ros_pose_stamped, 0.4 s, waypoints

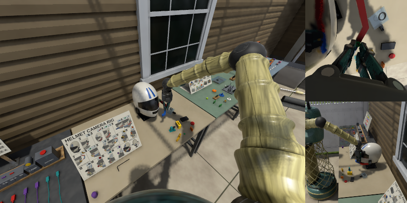R 831 -325 989, 0 -1 -100, -24 -97 1, 12. Base. Head -15 40. Camera 133 -23 1685, 74 -19 -64, -26 -97 0
pose: {position: {x: 0.8310, y: -0.3247, z: 0.9892}, orientation: {x: 0.993, y: -0.121, z: 0.001, w: 0.004}}
gripper: {position: 0.0123}
base: {forward: 0.0000, left: 0.0000, turn_left: 0.000}
head: {pan: -0.258, tilt: 0.699}

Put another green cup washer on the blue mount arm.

pose: {position: {x: 0.8348, y: -0.3247, z: 0.9809}, orientation: {x: 0.992, y: -0.122, z: 0.002, w: 0.004}}
gripper: {position: 0.0100}
